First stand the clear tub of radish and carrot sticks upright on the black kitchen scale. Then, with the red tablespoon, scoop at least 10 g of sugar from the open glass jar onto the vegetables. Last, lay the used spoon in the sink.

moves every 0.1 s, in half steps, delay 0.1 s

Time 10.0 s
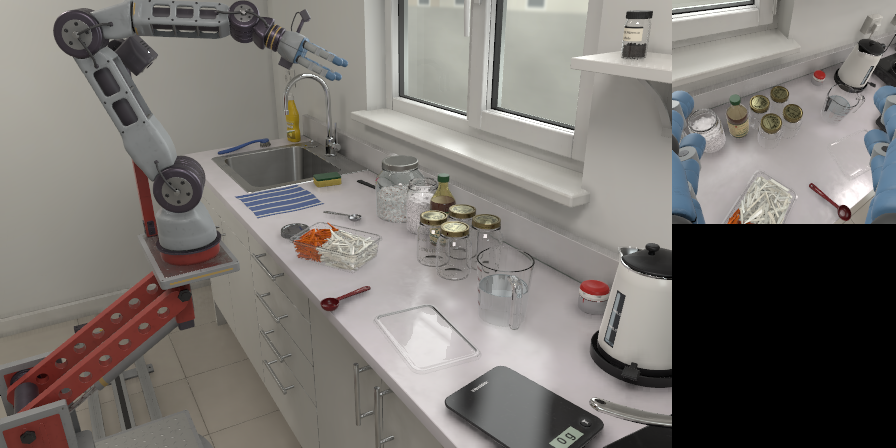C523 R499557620587546484490484402126t518426647i518574647m482574647r482426647e350529618

hold
B500499497
B500498489
B500496477
B500493465
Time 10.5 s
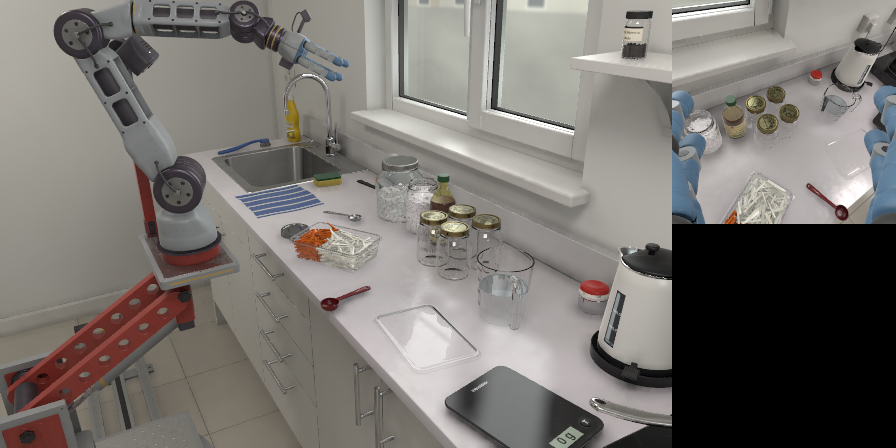C523 R500557614587546481487484402126t518426647i518574647m482574647r482426647e351529617

B500491454
B500489444
B501487436
B502485430
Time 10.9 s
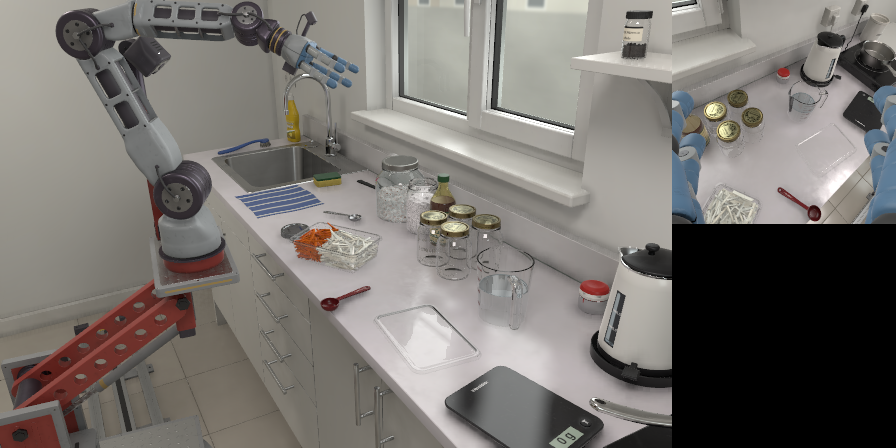C523 R502557589583546470474484405126t518426647i518574647m482574647r482426647e355529612

B503485425
B504484421
B504484419
B505484420
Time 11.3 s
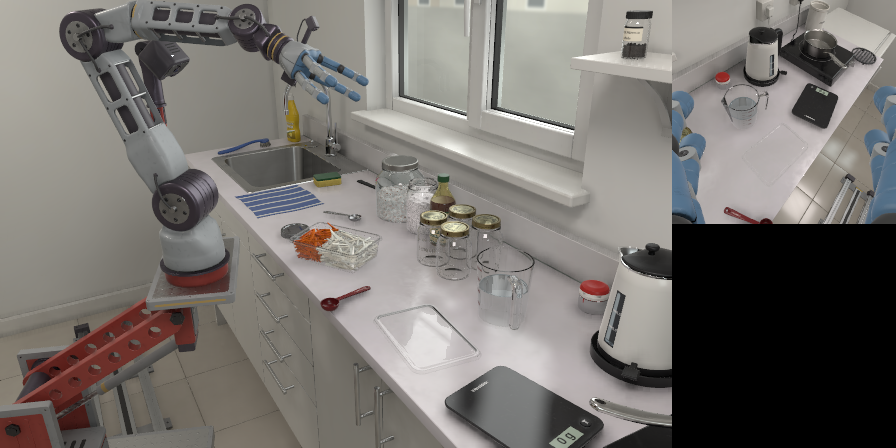C523 R500557540573546450451484414126t518426647i518574647m482574647r482426647e364529599

B506486422
B507487426
B507488432
B507489439
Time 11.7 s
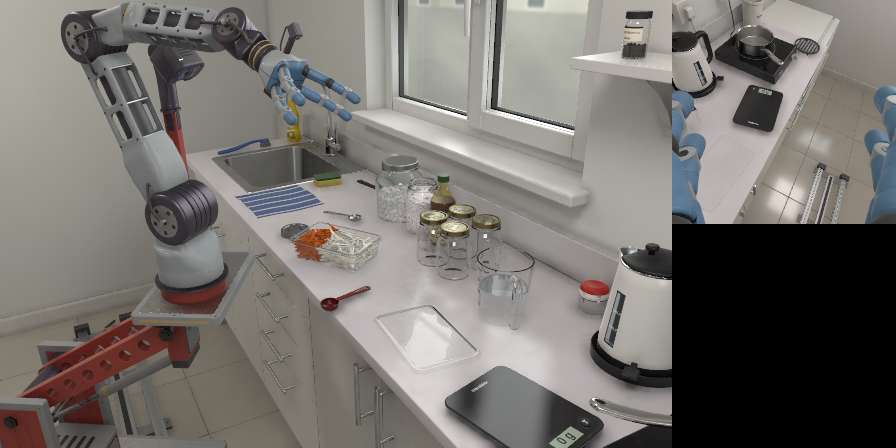C523 R491557505562546437436484425126t518426647i518574647m482574647r482426647e368529590

B506491448
B505494458
B504496468
B502497480
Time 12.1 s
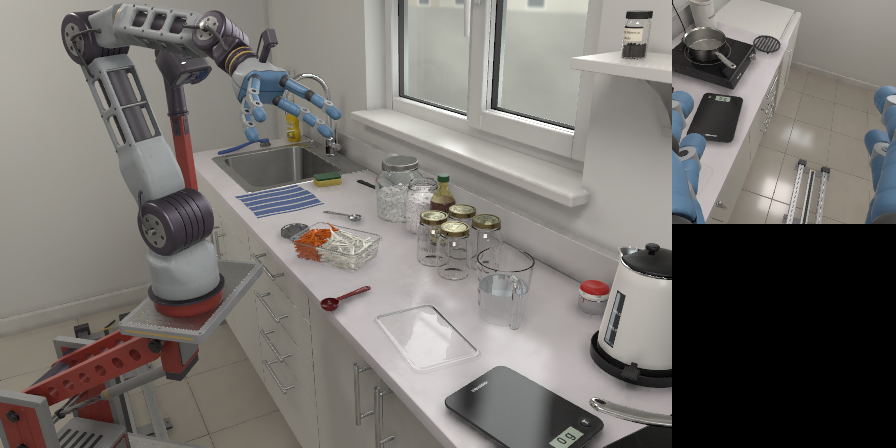C523 R480557479552546428425484436126t518426647i518574647m482574647r482426647e372529581

B501498491
hold
hold
hold
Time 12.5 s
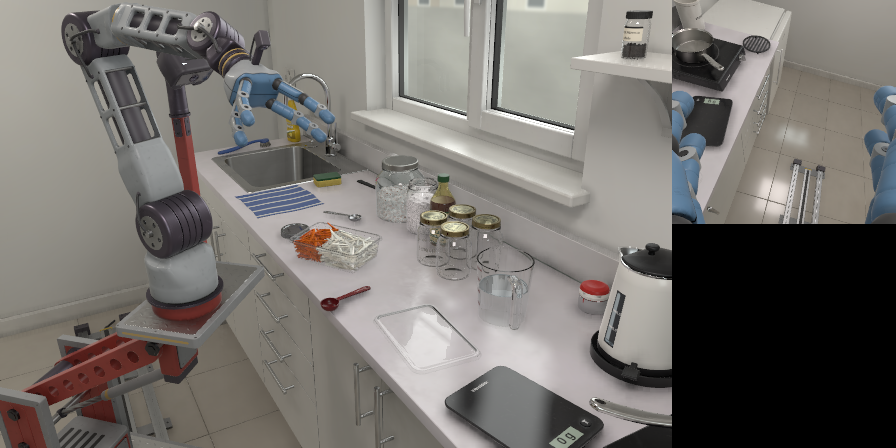C523 R479557476550546427424484437126t518426647i518574647m482574647r482426647e372529580

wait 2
Rt500498499i500502499m500502499r500498499
Rt500491495i500509495m500509495r500491495
Rt500482488i500519489m500519489r500481489
Rt500477484i500524485m500524485r500476485
Rt500482485i500520486m500520486r500480486
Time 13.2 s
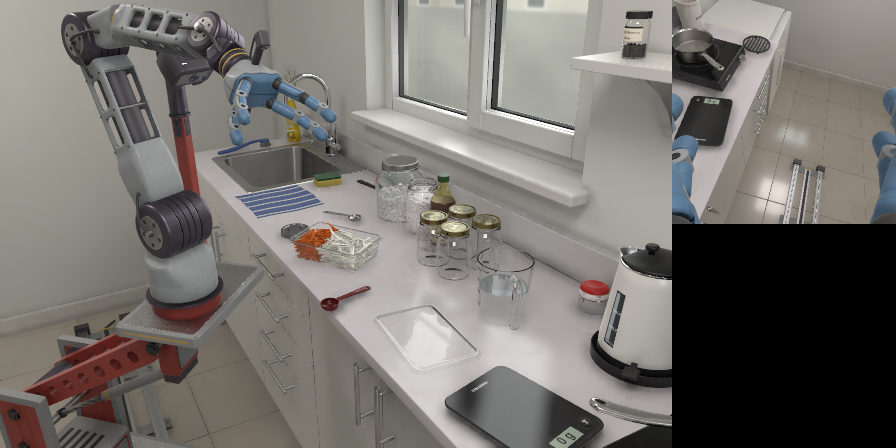C523 R479557476550546427424484437126t518416641i518582642m482582642r482418642e372529580

Rt500491491
Rt500497497
hold
hold
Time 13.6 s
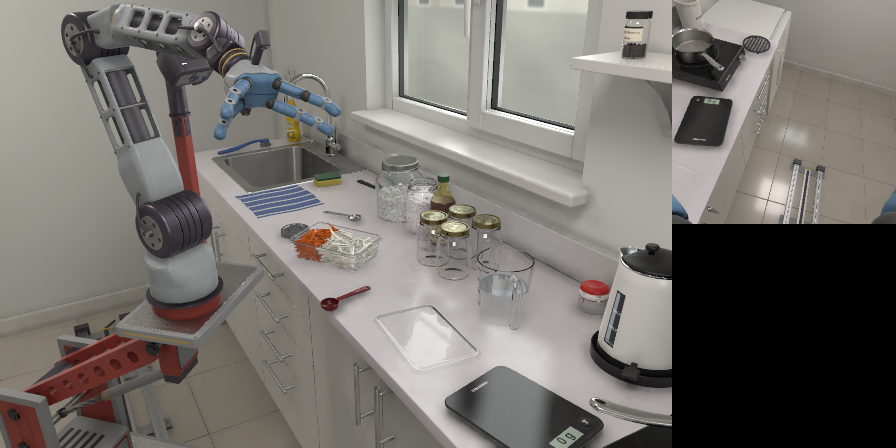C523 R479557476550546427424484437126t518399627i518601629m482601629r482399629e372529580

R508506505500496504500t500504504i500496503m500496503r500504503
R518514510499490510500t500505504i500495503m500495503r500505503
R529524517499484517500
R538532524497480523500t500504502i500499501m500499501r500501501
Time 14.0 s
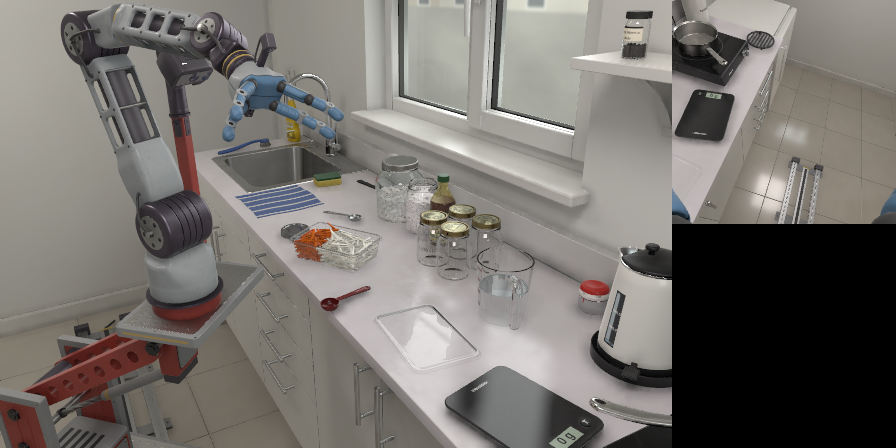C523 R481559478551548429428480434126t518403631i518597632m482597632r482403632e373528579

R550542533497472530500t500501501i500499500m500499500r500501500
R560550541499464536500
R569558552497458542500
R573564561497452544500
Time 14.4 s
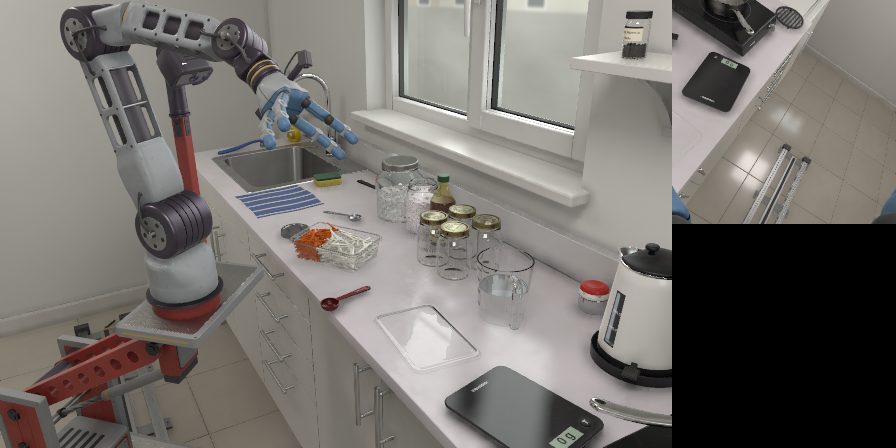C523 R494571487553561442455462419126t518404632i518594633m482594633r482406633e378525569

R573568573497446544500
R570570579497444544500i500502499m500502499r500498499
R564568585496442543500
R557568589497440542500
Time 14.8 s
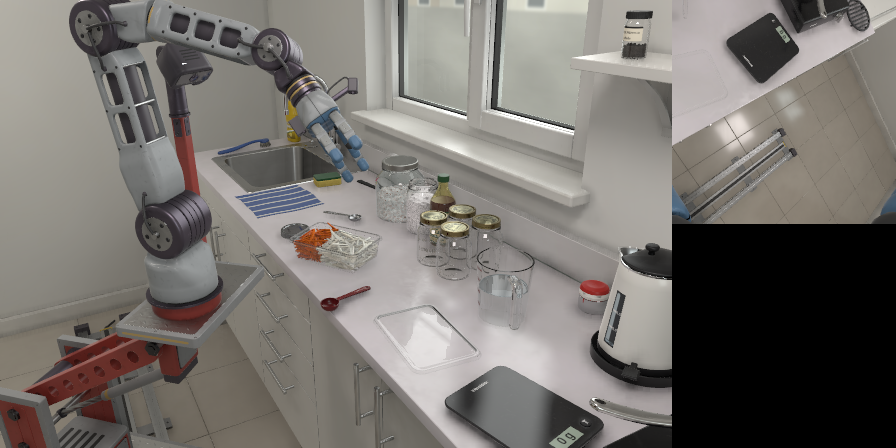C523 R509585504550577460504452413126t518404632i518596633m482596633r482404633e389521560

R548566595498438539500
R546564598499438536500
R539562603499438533500
R531562605498436532500
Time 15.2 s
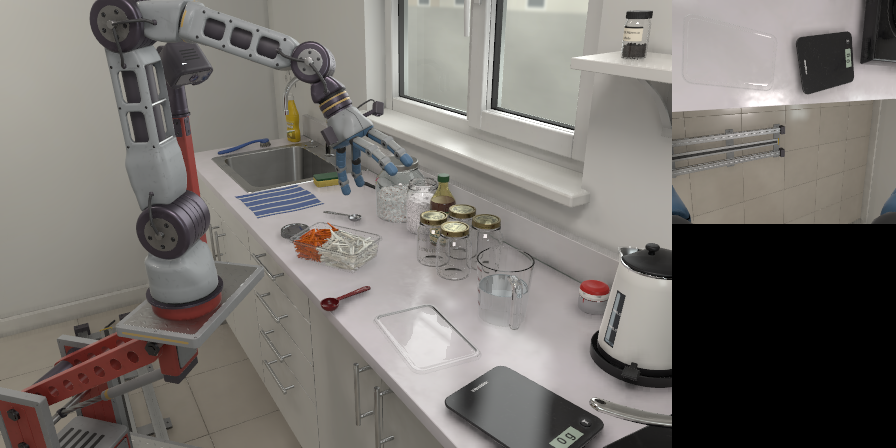C523 R517598522542587476548456424126t518404632i518596632m482596632r482404632e399520556

R523560608500434531500
R518560611502434529500
R512558612503434528500
R505556612504432526500
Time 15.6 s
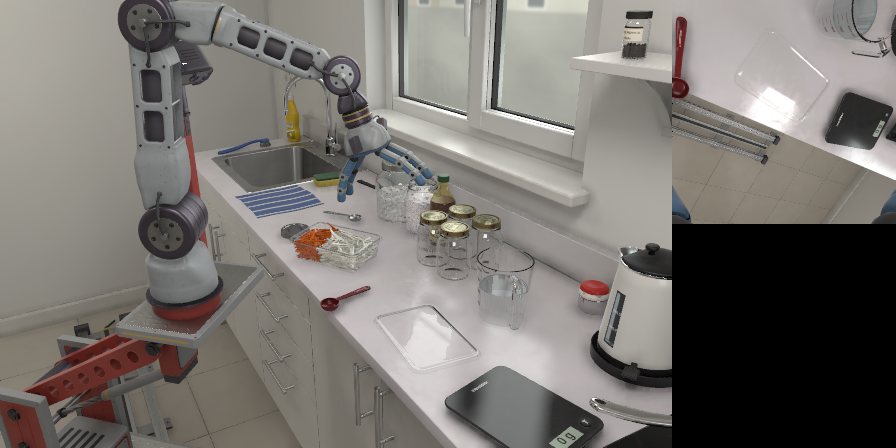C523 R521612549527596494588473462126t518404632i518596632m482596632r482404632e415520554

R498556611506432525500
R492554613507432524500
R485552614509432523500
R479550616511432522500
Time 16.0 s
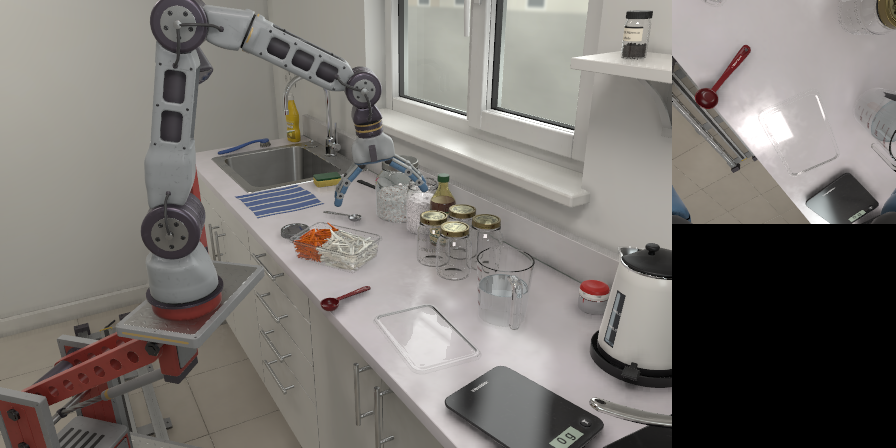C523 R520622570512599506599488503126t518404632i518596632m482596632r482404632e425522556

R472548615513432520500
R467546611514432519500
R461544608516434518500
R458544603518438517500
